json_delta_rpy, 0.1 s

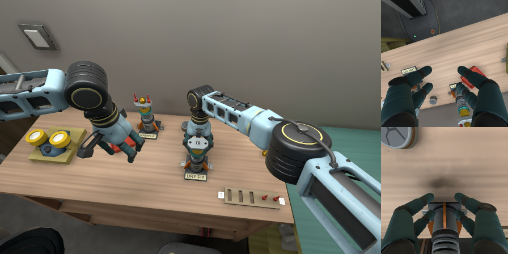R 488 40 887, -22 -2 -97, 6 -100 0, 36, tips 18 -26 131, 19 26 131, -19 26 131, -19 -26 131. L 346 232 1056, 0 0 -100, 23 97 0, 46, tips 19 31 131, 19 -31 131, -19 -31 131, -19 31 131. Base. Camera 128 14 1482, 60 9 -79, 15 -99 0

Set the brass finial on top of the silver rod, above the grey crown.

{"right": {"position": {"x": 0.4, "y": 0.1, "z": 2.1}, "grip": 0.34}}
